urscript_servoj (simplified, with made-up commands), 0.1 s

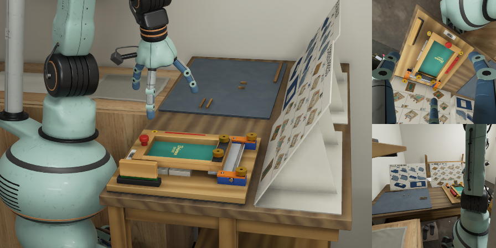R joints 100 0 113 17 75 -138, -26 -347 215, 12 7 -99, 84 52 14, 142, tips 0 -82 146, 71 41 146, -72 41 146. Torso joints 200. Base. Camera -911 -1355 766, 63 65 -42, 71 -70 -3
servoj([1.7539, 0.0021, 1.9779, 0.2896, 1.3005, -2.4155])
rq_move(0)
set_thumb([0.000, -0.082, 0.146])
set_index([0.071, 0.041, 0.146])
set_middle([-0.072, 0.041, 0.146])
set_torso([0.200])
set_base([0.000, 0.000, 0.0000])

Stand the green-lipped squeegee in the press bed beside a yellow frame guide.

halt
